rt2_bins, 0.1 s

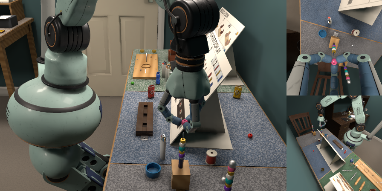R 169 -478 179, 1 0 -100, 80 -60 0, 12, tips 0 -14 132, 12 7 132, -12 7 131. Base. Camera -106 -951 548, 30 83 -47, 94 -34 0

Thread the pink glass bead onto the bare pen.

0 128 128 123 128 128 128 255 128 128 128 128 128 128 128 128 128 128 128 128
